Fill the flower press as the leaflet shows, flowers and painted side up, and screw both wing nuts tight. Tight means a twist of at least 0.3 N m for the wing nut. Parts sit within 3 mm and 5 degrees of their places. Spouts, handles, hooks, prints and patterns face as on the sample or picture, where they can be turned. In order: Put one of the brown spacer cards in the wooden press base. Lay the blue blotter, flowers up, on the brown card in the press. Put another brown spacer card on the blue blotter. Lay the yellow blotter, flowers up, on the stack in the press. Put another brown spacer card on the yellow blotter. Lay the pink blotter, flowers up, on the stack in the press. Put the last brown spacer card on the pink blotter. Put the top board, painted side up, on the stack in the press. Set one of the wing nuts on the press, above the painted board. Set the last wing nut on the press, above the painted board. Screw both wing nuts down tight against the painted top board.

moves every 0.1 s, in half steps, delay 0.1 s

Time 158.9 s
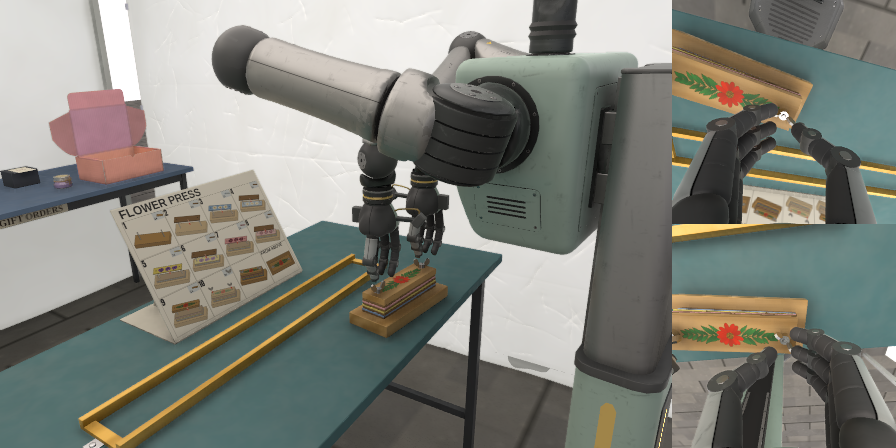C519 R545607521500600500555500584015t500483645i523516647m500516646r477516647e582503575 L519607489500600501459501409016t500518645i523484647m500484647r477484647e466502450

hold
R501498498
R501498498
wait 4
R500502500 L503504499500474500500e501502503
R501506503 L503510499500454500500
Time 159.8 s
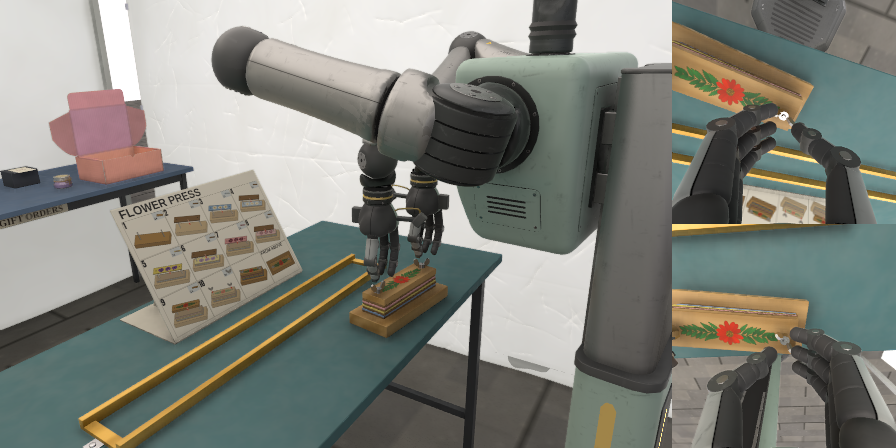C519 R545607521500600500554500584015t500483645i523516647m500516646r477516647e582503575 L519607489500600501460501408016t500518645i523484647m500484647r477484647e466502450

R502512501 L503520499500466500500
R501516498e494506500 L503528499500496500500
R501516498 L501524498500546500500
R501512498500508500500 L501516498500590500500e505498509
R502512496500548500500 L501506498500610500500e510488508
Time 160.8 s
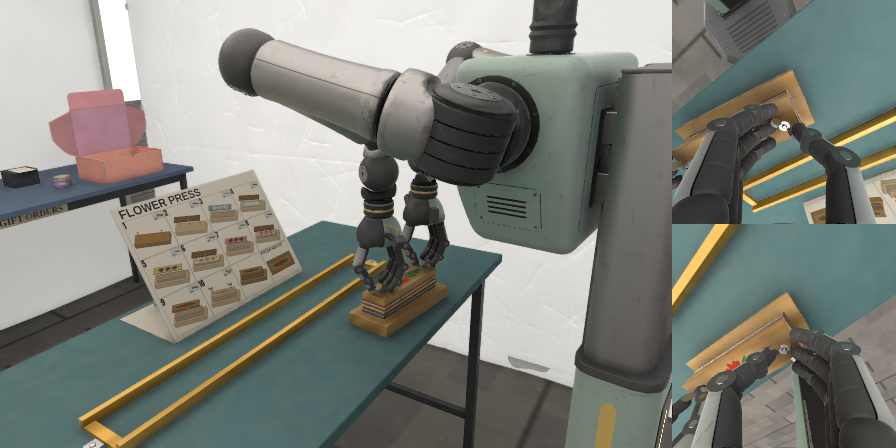C519 R545613521500600500599500512016t500482645i523516647m500516646r477516647e581509576 L519613489500600500400500492017t500518645i523484647m500483647r477484647e469501454

R501500498501616498500 L502498501500614500500t500499499
R501500498501616498500e499508502 L500500500500614500500t500499499m500501500e511484505
R501498498500614500500 L501500498500614500500
R503498499500616500500 L503498499500614500500
R501500498498616499500e503508503 L503498499500614500500e511482505
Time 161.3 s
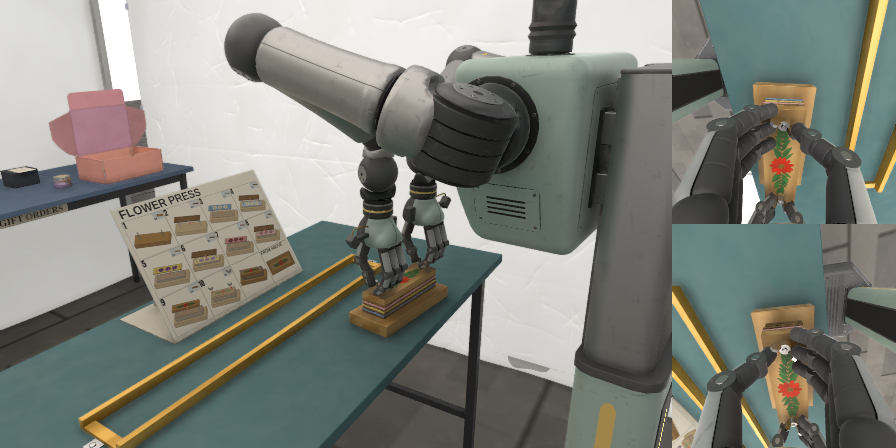C519 R545613521500600501565500424017t500482645i523516647m500516646r477516647e581511576 L519613489500600500436500577017t500518645i523484647m500484647r477484647e471497455

R499500497498614499500 L501498498500614500500
R501498498500616500500m500499501 L501498498500614500500m500502499
R501498498500616500500 L501500498499616502500m500502499e514482508
R499500497498614499500 L501500498499614502500
R499500497498608499500m500499500e496484494 L501498498500606500500
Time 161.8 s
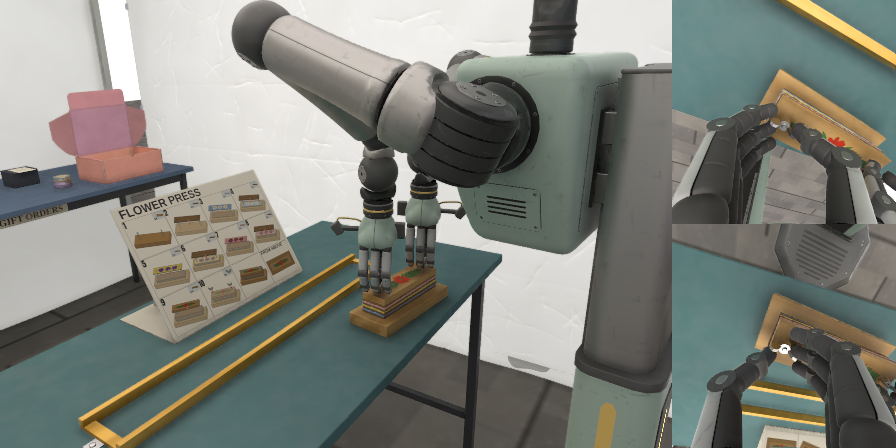C519 R545613521500600500465500407017t500482645i523516647m500517647r477516647e581514577 L519613489500600500537500593017t500518645i523484647m500484647r477484647e474492456

R501498498500570500500 L501498498500568500500
R501498498m500499499e497484497 L501498498500524500500t500499500
R501500498500504500500 L501500498500504500500
hold
R501498498500492500500 L501498498500492500500
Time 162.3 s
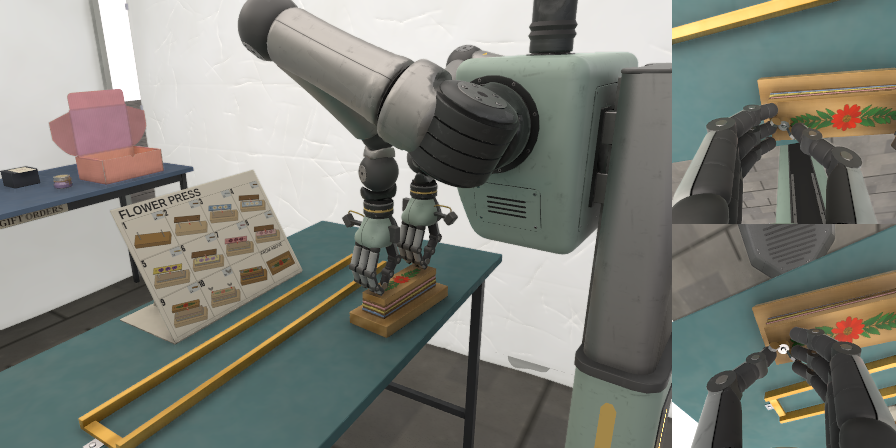C519 R545613521500600500423500437016t500482645i523516647m500516647r477516647e581511576 L519614489500600500578500563016t500518645i523484647m500484647r477484647e476490457

R501494498500452500500 L502494496500452500500
R501490498500408500500 L502490496500408500500m500502499e489506491
R502484496502388501500 L501486498502388501500m500501500e489504489
R502482496502386501500 L501484498502386501500m500499500e488504487
R502482496500384500500 L502482496500384500500t500501500e488506487
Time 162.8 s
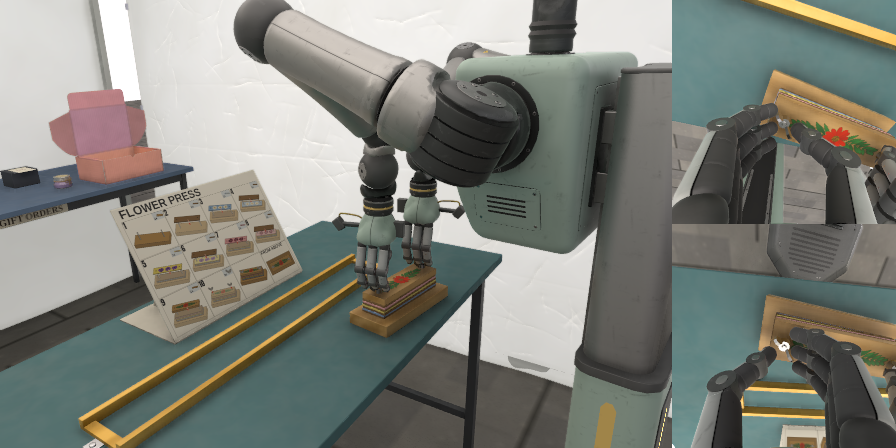C519 R545611521500600500479500402016t500482645i523516647m500516647r477516647e581507576 L519611489500600500521500598014t500517645i523484647m500485646r477484647e473491455

R501482498500384500500 L502482496500384500500e487506488
R503486499501384503500 L503486499500382500500e489510491
R503492499501384503500 L503494499500384500500e488512493
R501496498502384501500 L501496498500384500500
R501498498502384501500e497490497 L501498498502386501500
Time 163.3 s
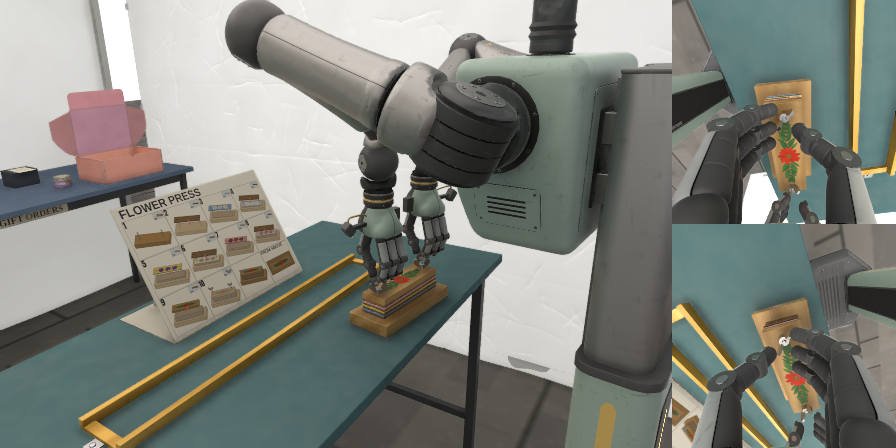C519 R545608521500600500577500436016t500482645i523516647m500516647r477516647e581503575 L519608489500600500423500564016t500518645i523484647m500484646r477484647e470494452

R501498498500386500500 L501500498502386501500
R501498498500384500500e499490497 L503500497500384500500e492516499
R501500498501384503500 L503498499500384500500
R501500498501384503500 L501498498500384500500
R503500499500384500500e497492497 L501502498500384500500e493516497
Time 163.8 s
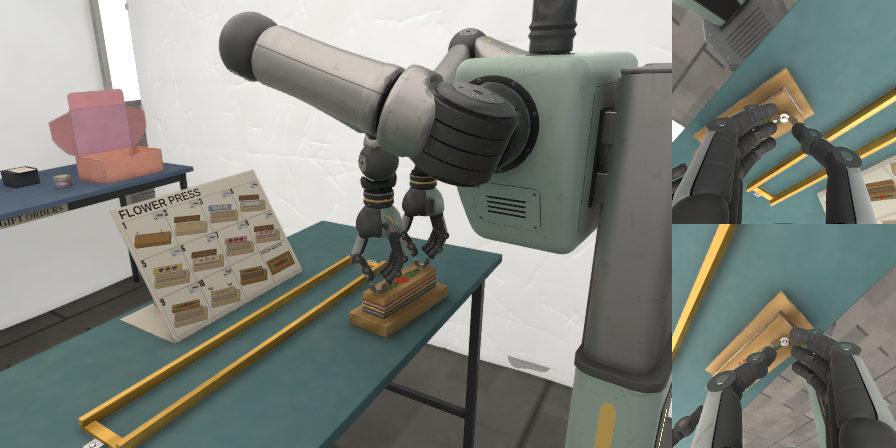C519 R545608521500600500593500537016t500482645i523516647m500516647r477516647e581501574 L519608489500600500407500463016t500518645i523484647m500484646r477484647e468499452

R501504498500392500500 L501506498500392500500
R501514498501432503500 L501514498500432500500
R501524498502482501500 L501522498502482501500
R503522499500544500500 L501522498500544500500
R503516497498592499500e498518504 L501516498500592500500e507498509
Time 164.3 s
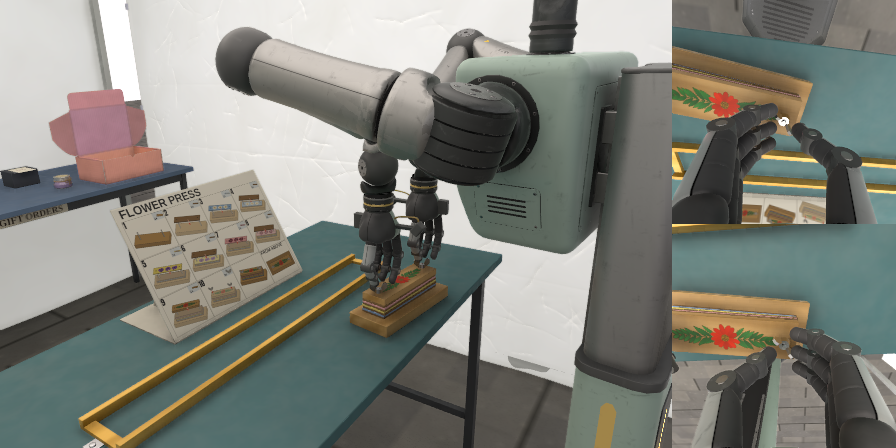C519 R545611521500600501555500583016t500482645i523516647m500516647r477516647e579502574 L519611489500600500445500417016t500518645i523484647m500484646r477484647e467503452

R501506498500612500500 L503508499500612500500e510486508
R501500498501616498500 L503500497500616500500t500499500e512484507
R501500498500616500500 L502498496500616500500
R503500499500616500500m500501500 L501500498500616500500
R503498499498616499500 L501500498500616500500m500500501e511482505
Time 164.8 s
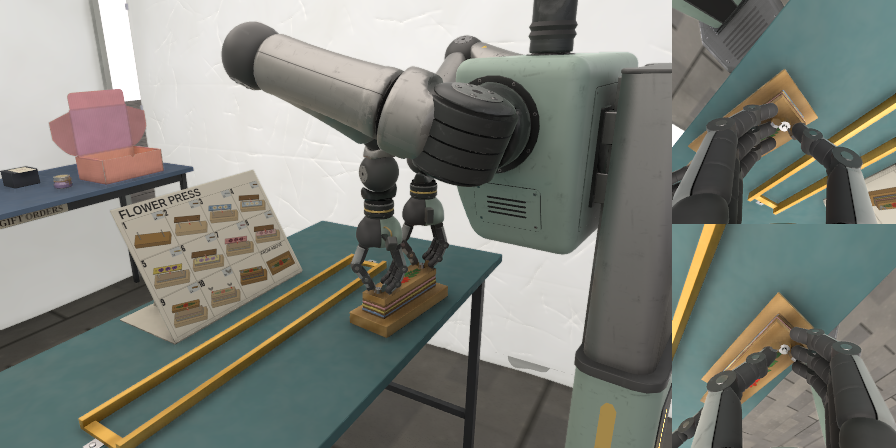C519 R545613521500600500600500501016t500482645i523516647m500516647r477516647e579506575 L519613489500600500400500499017t500519645i523484647m500484646r477484647e469500454

R501500498499618497500 L501498498500618500500m500501501
R501500498499618497500m500499500e501506503 L501498498500616500500
R502498496500616500500m500499500 L501500498500616500500t500498500
R502498496500614500500 L501498498500616500500e513480505
R501500498499616497500 L503498499500616500500m500501499
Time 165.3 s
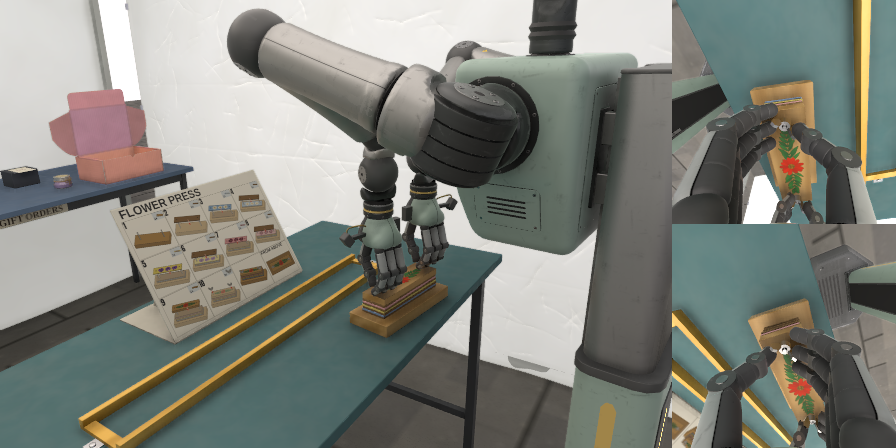C519 R545613521500600500548500412017t500482645i523516647m500517647r477516647e580508576 L519614489500600500452500588017t500518645i523484647m500484647r477484647e472496455

R501500498499618497500e501510503 L503500499500616500500
R501498498500616500500 L501500498500616500500
R501498498500614500500m500499500 L502498496500616500500e515482506
R501500498500608500500t500501499 L502498496499608502500
R501500498500570500500t500502499 L501498498499568502500
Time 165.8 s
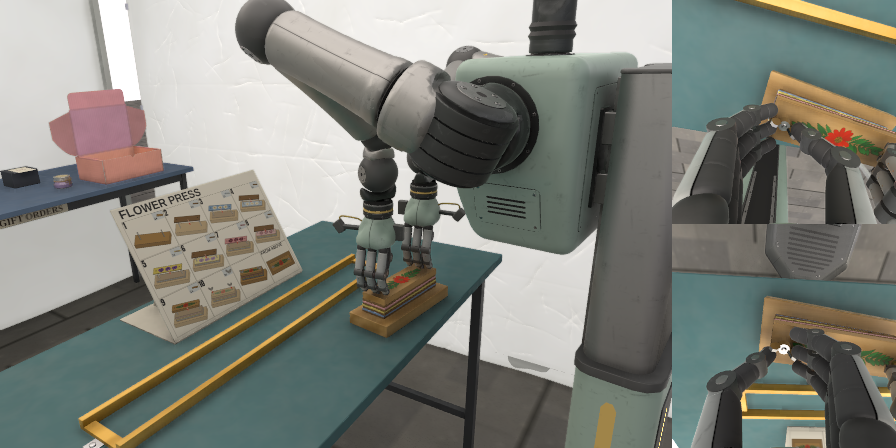C519 R545613521500600500445500416017t500482645i523516647m500517647r477516647e581511577 L519614489500600500555499584016t500518645i523484647m500484647r477484647e475490457

Rm500498499 L501500498500524500500
R499498497 Lt500499499
hold
R499498497500492500500 L502498496500492500500t500499499
R501494498500452500500e498488495 L502494496500452500500
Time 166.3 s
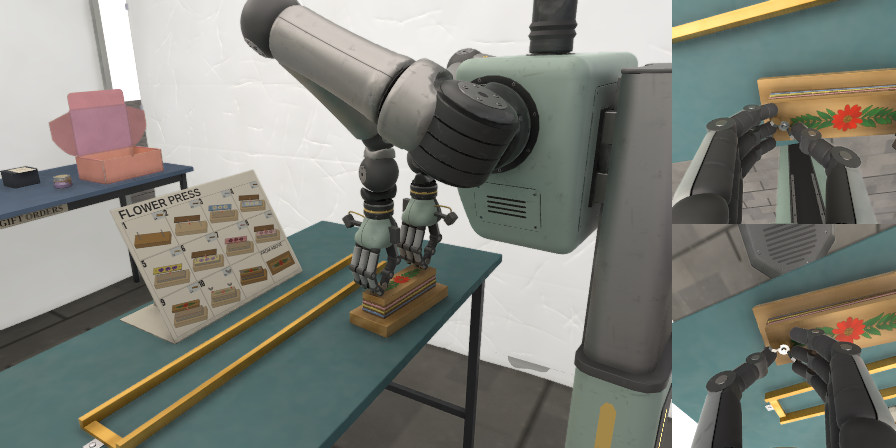C519 R545613521500600500423500436016t500482645i523516647m500516646r477516647e581512577 L519614489500600500577500564016t500518645i523484647m500484647r477484647e477489457

R501490498502410501500t500501500 L502490496500410500500
R502484496502388501500 L501486498500388500500e486506488
R502482496500384500500t500499500m500501500 L501482498502384501500t500501500e489504489
R501482498500384500500 L501482498502384501500e488504487
R503484499502384501500 L503484497500384500500e487508488
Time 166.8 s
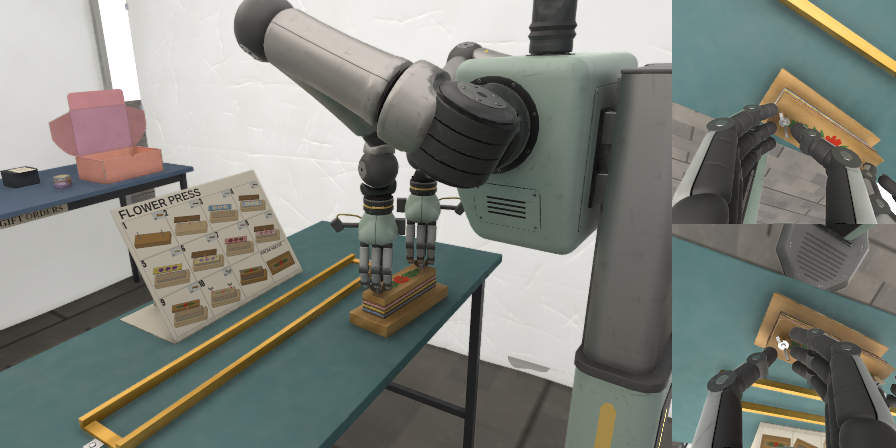C519 R545610521500600500500500400015t500483645i523516647m500515646r477516647e581507576 L519610489500600500501500600015t500517644i523484647m500484647r477484647e474491454

R501486498501384503500 L501488498500384500500e489510491
R501490498499384502500 L501490498502384501500e490514494
R501496498500384500500 L503496499500384500500e489514495
R501498498502384501500 L503498499500384500500
R501498498502386501500e497490497 L501500498502386501500
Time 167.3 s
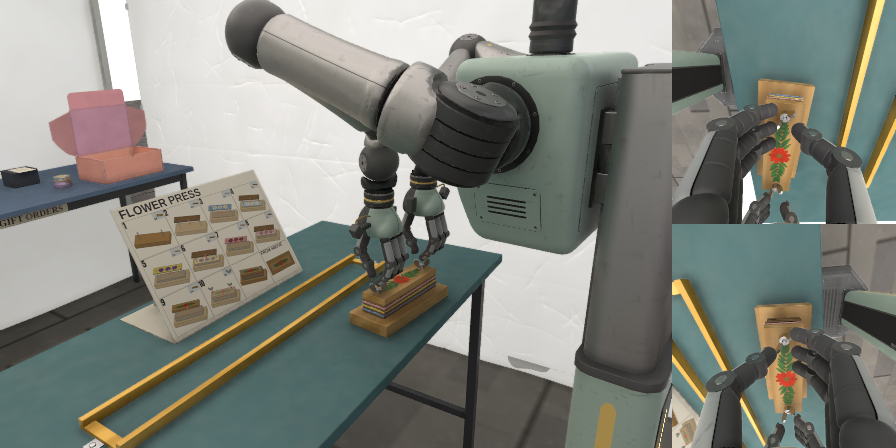C519 R545608521500600500583500444016t500482644i523516647m500516646r477516647e582504575 L519608489500600500417500556016t500518645i523484647m500484647r477484647e471493453

R503498499501382503500 L501498498502382501500
R503498497499384502500 L501498498500384500500e491514496
R501500498500386500500 L501500498500386500500
R501502498502384501500e493490495 L503502499500384500500
R501504498501392503500 L501504498500392500500
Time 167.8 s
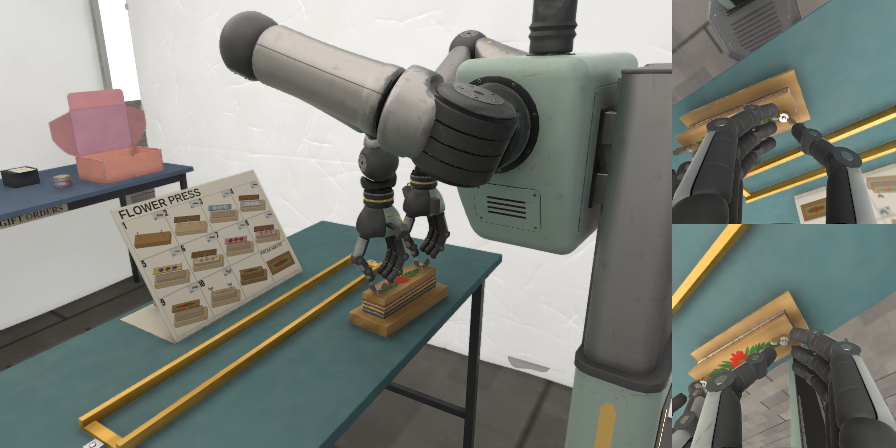C519 R545608521500600500588500547016t500482644i523516647m500516646r477516647e581502575 L519608489500600500411500454016t500518645i523484647m500484647r477484647e469498452

R501514498500432500500 L501514498500432500500
R501524498500484500500 L501524498500484500500e499516508
R501522498500544500500 L501522498502544501500e503504508
R503514499500592500500 L501516498500590500500e507496509
R503506497500612500500 L503508497500612500500e508490507
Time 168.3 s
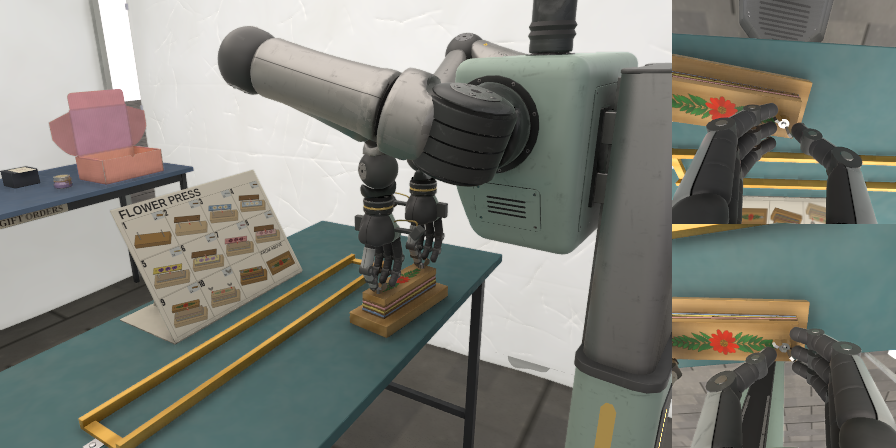C519 R545612521500600500565500576016t500482644i523516647m500516646r477516647e580504574 L519613489500600500434500424016t500518645i523484647m500484647r477484647e468502453

R501502498500616500500 L503502497500616500500e509486506
R501500498501616498500t500501501m500500501 L501498498500616500500
R501500498499616497500e503508503 L501498498500618500500
R501500498498616499500 L501500498500618500500t500499501
R501500498500616500500m500499500 L501498498500614500500e511480505
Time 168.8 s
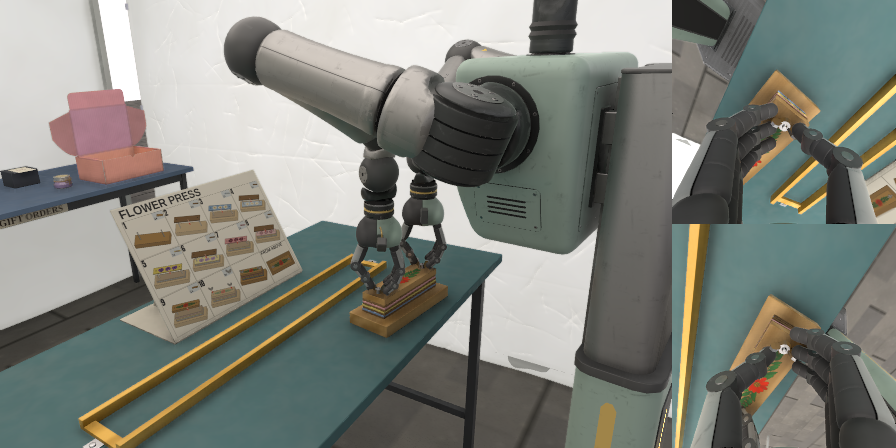C519 R545613521500600500598500479018t500482645i523516647m500517647r477516647e580508575 L519614489500600500402500521017t500518645i523484647m500484647r477484647e470498455

R503498497501618498500 L501498498500616500500
R501498498501616498500t500501499m500498499e500508504 L501500498500616500500t500498500
R501500498501616498500t500502499 L501500498500616500500
R501500498500616500500e503508503 L503498499500616500500e515482506
R501500498500616500500 L503498499500616500500
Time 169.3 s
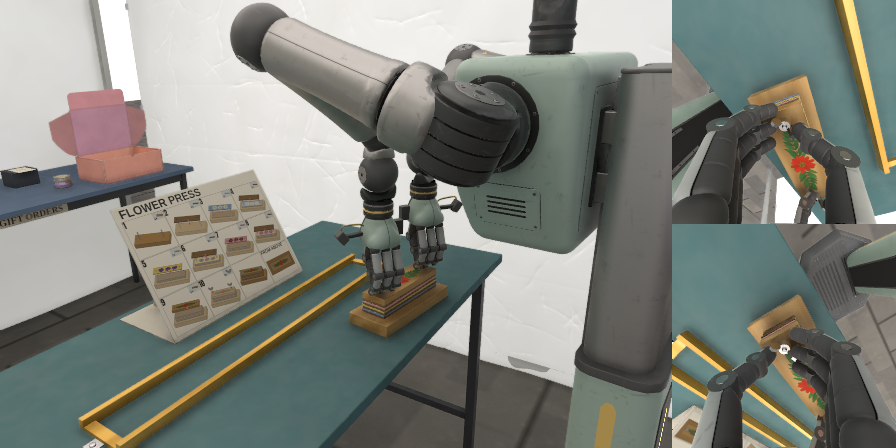C519 R545613521501600501528500404017t500482645i523516647m500517647r477516647e580510576 L519614489500600500472500596017t500518646i523484647m500484647r477484647e473494456

R501498498498616499500 L503500497500616500500t500498499
R501498498498616499500e503508503 L502500496500616500500e517482507
R501498498500600500500t500502499 L501498498499600502500
R499494497500520500500m500498500 L502494496500522500500t500499499
R500490496500434500500 L502490496500434500500
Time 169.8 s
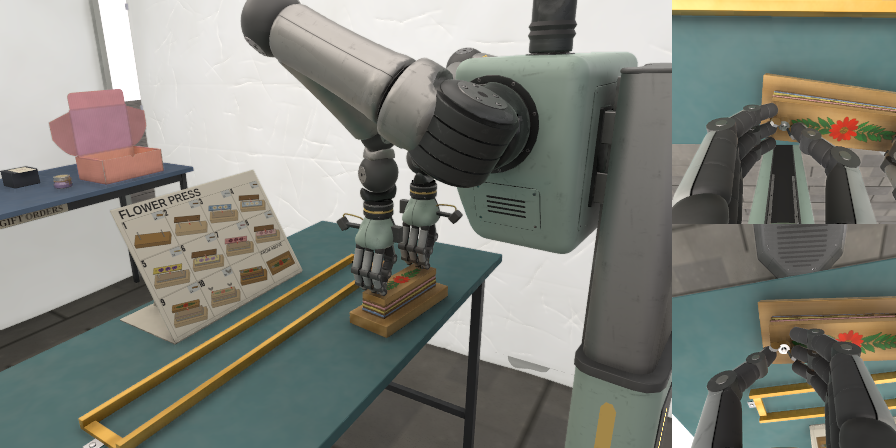C519 R545613521500600500431500427017t500482645i523516647m500516647r477516647e581512577 L519614489500600500568500573016t500517645i523484647m500484647r477484647e477488458

R500486496502394501500e500480496 L500486496500392500500e487508488
R502482496502386501500t500499500m500501500e502476496 L501482498500386500500t500501500e488504487
R503482499500384500500m500501500e505478498 L501482498502386501500e488506487
R503482499499384502500e505480498 L503484499502384501500e487508488
R503486499501384503500e503484497 L503488499500382500500e487510490
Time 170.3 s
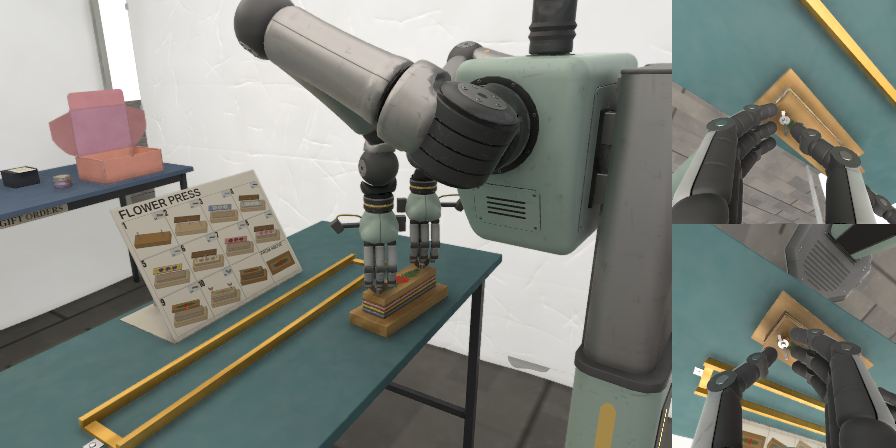C519 R545609521501600500522500402015t500483645i523516647m500516647r477516647e582507576 L519610489500600500479500598015t500517644i523484647m500484647r477484647e474490454

R501492498502384501500e499490497 L501492498500384500500e488512493
R501496498500384500500e499492497 L501496498500386500500e489516495
R501498498500386500500 L501498498500384500500
R501500498501384503500 L503498499500384500500
R501500498501384503500e499492497 L501498498502384501500e491516496
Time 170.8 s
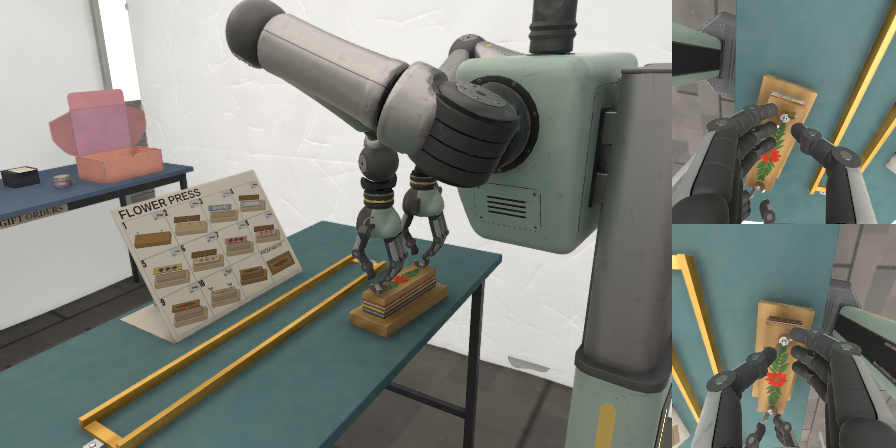C519 R545608521501600500593499463015t500482645i523516647m500516647r477516647e582504575 L519608489500600500407500537015t500517644i523484647m500484647r477484647e471493453

R503498499502386501500 L501500498502384501500
R501498498500384500500 L502500496500386500500e493516497
R501500498500382500500 L501500498500384500500
R501504498499392502500e499494497 L503504499500390500500
R501514498499432502500 L501516498500432500500
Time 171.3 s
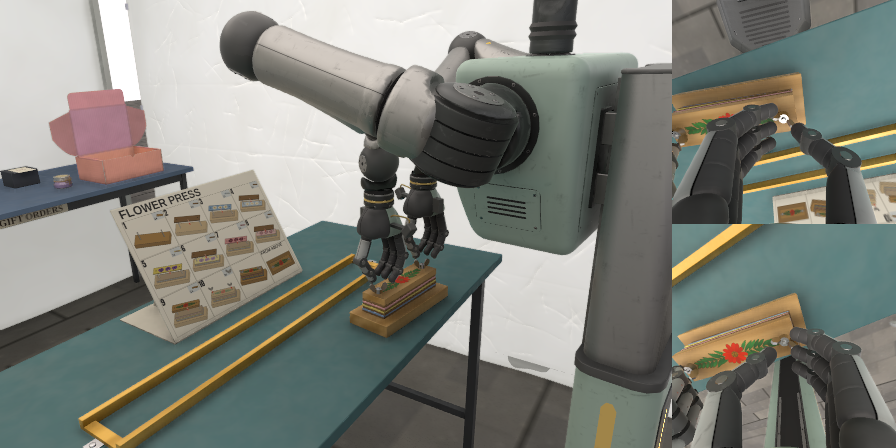C519 R545608521501600500576499565016t500482645i523516647m500516647r477516647e581503575 L519608489500600500423500436016t500517644i523484647m500484647r477484647e469498452

R501522498502474501500 L501524498500476500500
R503516497 L501516498
R501504498
L503498499502500501500
hold
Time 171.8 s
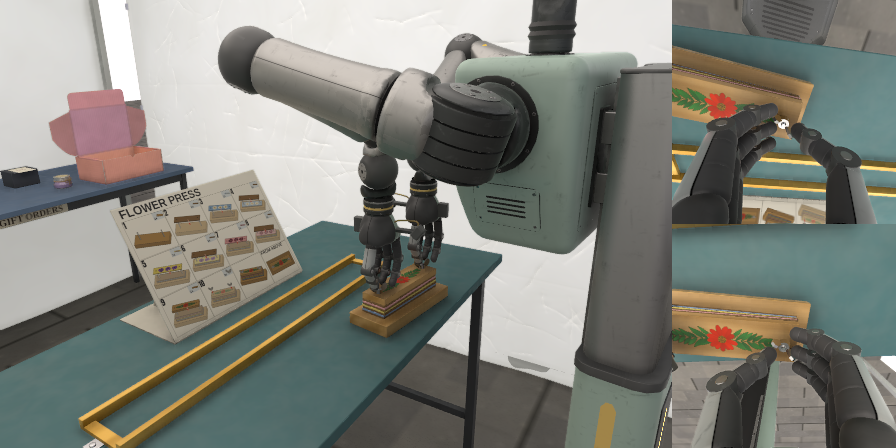C519 R545612521500600501553499585016t500482645i523516647m500516647r477516647e579504574 L519612489500600500446500416015t500517644i523484647m500484647r477484647e468502453

hold
R501506498498548499500 L499506497500548500500e507496505
R501510498498596499500 L498510499498596499500
R503508499500616500500 L500506500498614499500
R503502499500616500500e503512503 L501502498500616500500e510484506
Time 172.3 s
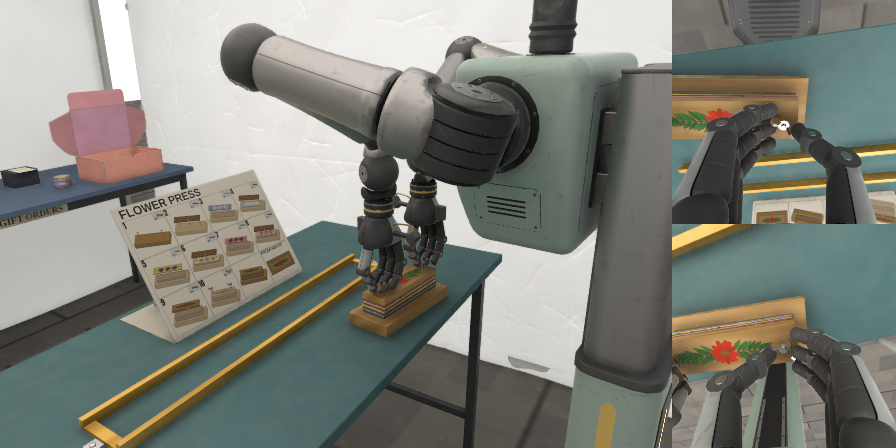C519 R545613521500600500585500553016t500482645i523516647m500516647r477516647e580507575 L519614489500600500415500447016t500518645i523484647m500484647r477484647e469500454

R503500497501616498500 L502500496500618500500
R502498496499616497500 L501500498500616500500
R501500498498616499500e503510503 L501500498500614500500t500500501e511482505
R501500498500616500500 L501498498500614500500
R501498498501616498500t500502501 L503498499500616500500
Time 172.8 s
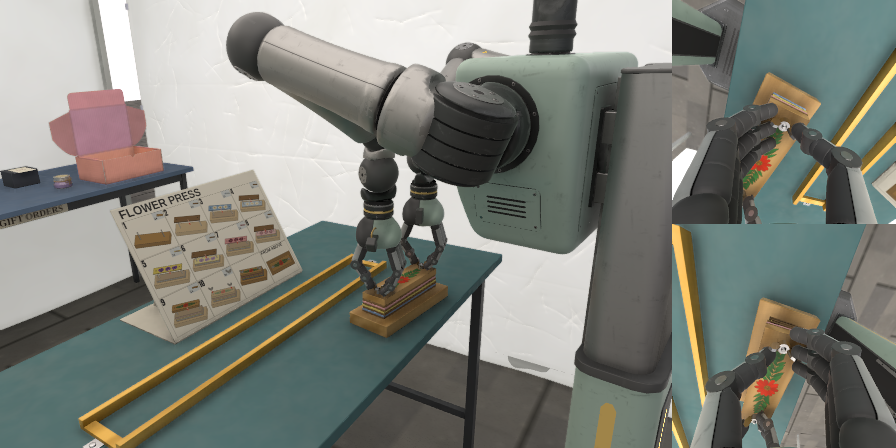C519 R545614521500600500591500459017t500481645i523516647m500516647r477516647e580509576 L519614489500600500409500541017t500518645i523484647m500484647r477484647e472496456

R501498498499616497500 L501500498500616500500e513482505
R501500498498616499500 L501500498500618500500
R501500498500616500500t500502500e500506500 L501498498500618500500
R501500498501616498500 L501498498498616499500t500499499
R502498496499616497500t500501499 L501498498498614499500e517482507
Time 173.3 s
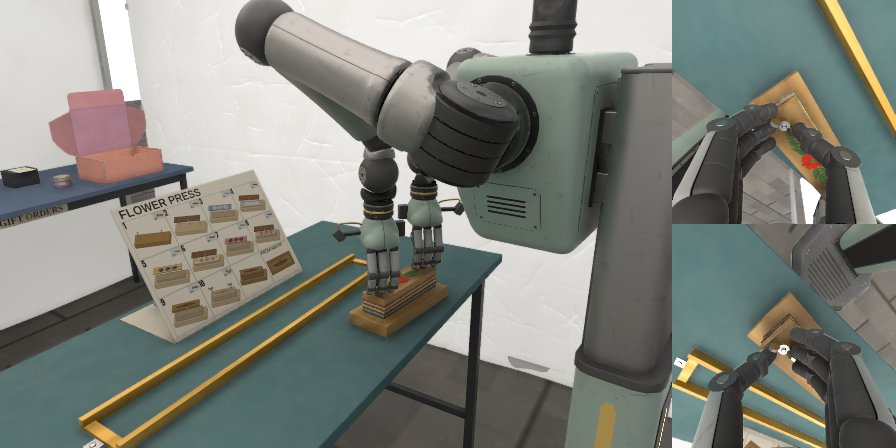C519 R545614521500600500496500400016t500482646i523516647m500517647r477516647e581512577 L519614489500600500504500600017t500518646i523484647m500484647r477484647e475490457

R502498496498618499500m500499499 L501500498500616500500t500498499
R501498498500600500500 L503498499500600500500
R501496498500520500500t500502499e500496500 L502494496500522500500e503494499
R502490496500434500500 L502490496502434501500
R502484496502392501500t500501499m500499500 L502486496502392501500
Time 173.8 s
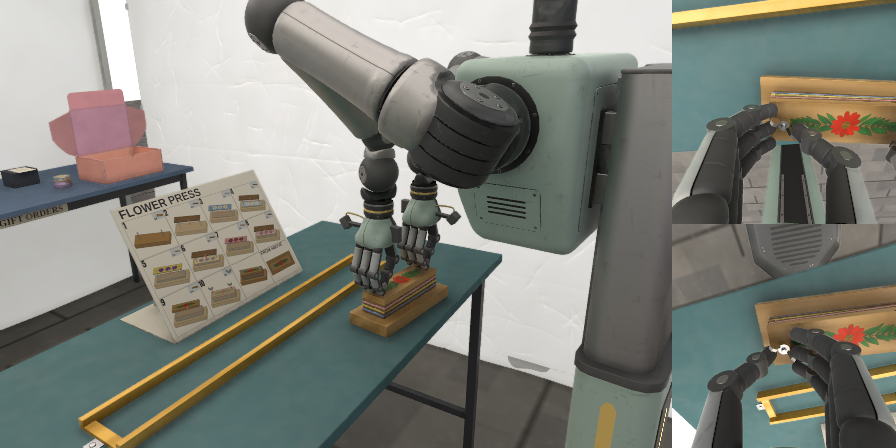C519 R545613521500600500434500425016t500482645i523516647m500516646r477516647e581513577 L519614489500600500566500575017t500518645i523484647m500483647r477484647e478487458

R501482498501384503500t500499500e502480496 L502484496500384500500t500500499e486506486
R501482498501384503500t500499500e503476497 L501482498500384500500t500501500e488502487
R501482498502382501500e503480497 L503482499502384501500e487504488
R502488496500386500500e501486498 L501488498502386501500e487510490
R501492498500384500500e501488498 L501492498500382500500e488514493
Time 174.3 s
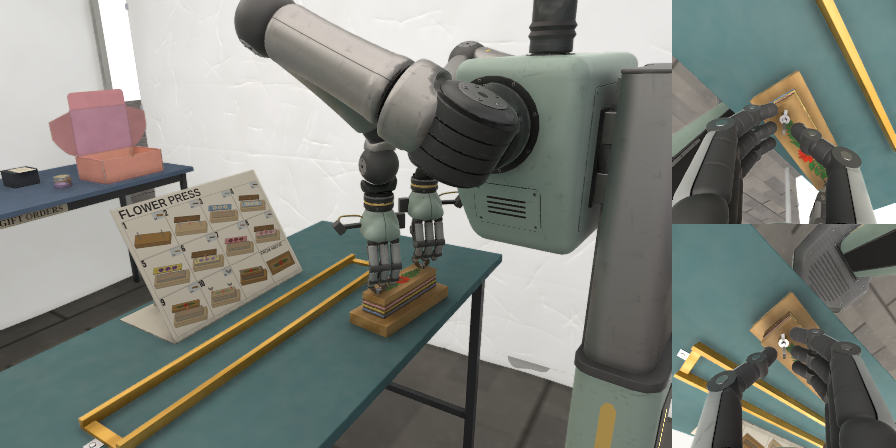C519 R545609521500600500542500409015t500483645i523516647m500516646r477516647e582507576 L519609489500600500459500591016t500517645i523484647m500484647r477484647e474489454

R500496500501384503500e501490498 L501496498500382500500e489516495
R501498498501382503500 L503498499500384500500
R503498497501384503500 L501498498500384500500
R501498498502384501500e499492497 L501500498502384501500e491516496
R501498498502384501500 L501500498502386501500
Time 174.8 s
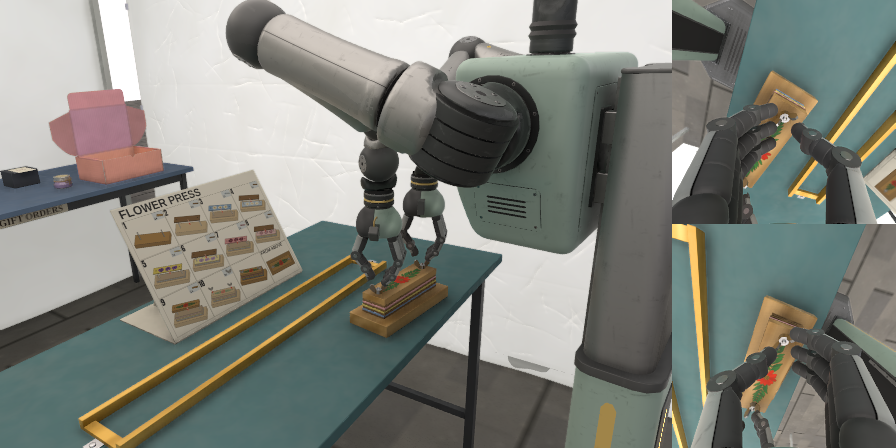C519 R546608521500600500600500494015t500483645i523516647m500515646r477516647e582505576 L519608489500600500400500505016t500518645i523484647m500484647r477484647e471494453

R501498498502384501500 L503498499500384500500
R501500498499384502500e501492498 L501500498500382500500e490518498
R500504500499392502500 L501506498500390500500
R503514499502434501500 L501516498500434500500
R501524498500484500500 L501524498500484500500
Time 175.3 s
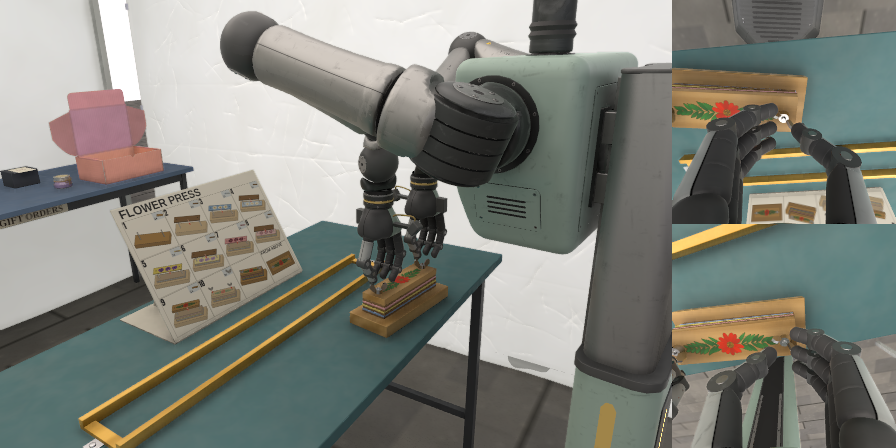C519 R545609521500600500562500578015t500483645i523516647m500515646r477516647e582503575 L519609489500600500438500421016t500518645i523484647m500484647r477484647e469498452

R501522498500544500500 L501522498500544500500
R503516499500590500500 L503514499500592500500e509494510
R503508497500610500500 L503506497500612500500e511482509
R503502499499616497500m500501500 L502500496500616500500
R501498498499618497500e503506503 L501500498500616500500
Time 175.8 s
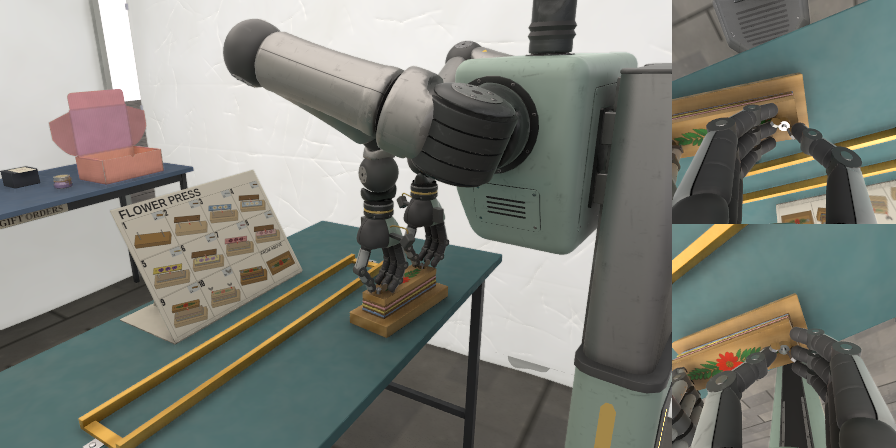C519 R546614521500600500594500533016t500482645i523516647m500516646r477516647e580509576 L519614489500600500405500467017t500518645i523484647m500484647r477484647e471498455

R501500498501616498500 L501500498500616500500t500499500
R501500498501614498500m500500501 L501500498500616500500e511480505
R501500498500614500500t500501500 L501500498500614500500
R501498498500618500500e503508503 L501498498500616500500
R502498496498618499500m500499500 L503498499500616500500
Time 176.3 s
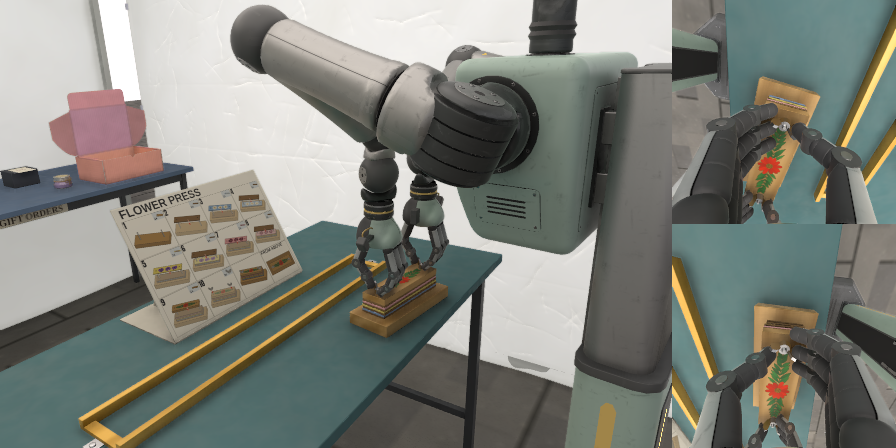C519 R545614521500600500581500441017t500482645i523516647m500517647r477516647e580511576 L519614489500600500420500560017t500518645i523484647m500484647r477484647e473494456

R502500496499618497500 L501498498500618500500e515480506
R501500498499616497500 L501500498498616499500t500498500
R501498498500614500500t500502500m500499499e500506500 L503498499498616499500
R501500498500616500500m500498499 L503498499500618500500
R502500496499616497500 L502500496500616500500m500501500e517482507
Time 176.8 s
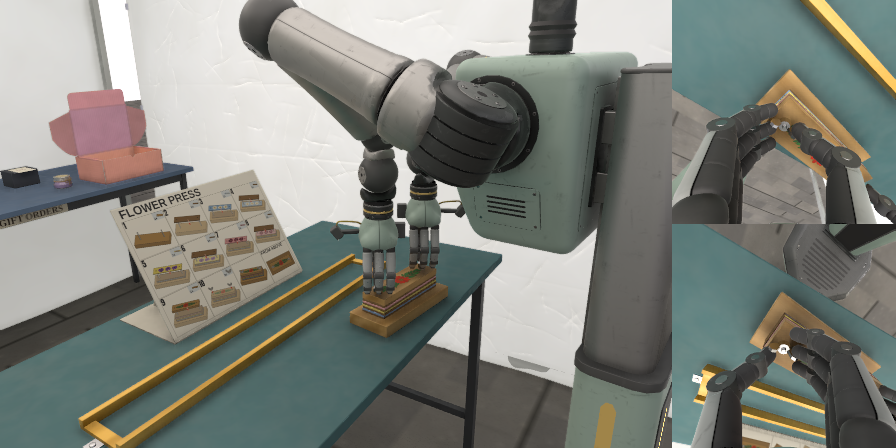C519 R545614521500600500485500401018t500482645i523516647m500517647r477516647e581513577 L519614489500600500515500599017t500518645i523484647m500483647r477484647e477489458

R502498496499610497500 L502500496500610500500
R501498498500570500500 L502498496500570500500
R501500498500526500500t500503499m500497499 L502498496500526500500t500498499
Lm500503499
R499498497
